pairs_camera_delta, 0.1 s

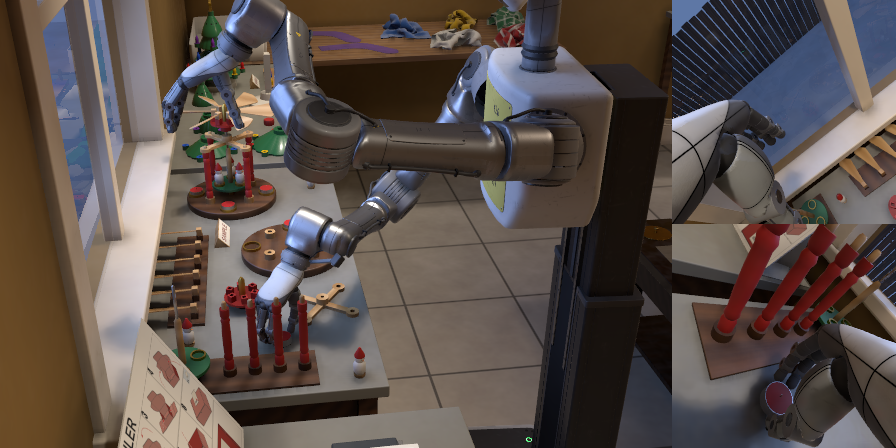R -114 232 1698, 2 88 47, -68 36 -65, 38, tips 14 23 134, 26 77 135, 6 77 135, -11 44 71. L -242 -192 1504, 2 89 46, 100 -3 2, 104, tips 9 10 133, 25 -112 135, 6 -113 135, -11 -113 131. Base. Camera 1015, -2 -89 -47

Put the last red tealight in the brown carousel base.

R: position x=+0 y=+0 z=+0 grip=-7 thumb thumb_x=+0 thumb_y=+3 thumb_z=+0 index index_x=+0 index_y=-5 index_z=+0 middle middle_x=+0 middle_y=-5 middle_z=+0 ring ring_x=+0 ring_y=+0 ring_z=+0
